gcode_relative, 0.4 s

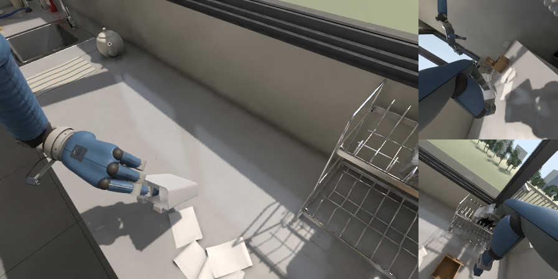R 727 -134 1346, 0 0 -100, 100 0 0, 154, tips 26 -17 196, 37 167 199, 7 168 200, -22 168 194. L 581 396 954, 52 -38 -76, -9 87 -49, 26, tips 27 -40 198, 28 -110 200, 11 -72 101, -19 -69 91. Camera 503 -9 1523, 42 52 -74, 73 -68 -7

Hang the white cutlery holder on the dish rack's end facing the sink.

T2 G91 G1 X-7.4 Y-6.6 Z8.0 A-5.7 B10.8 C9.8 S10.4
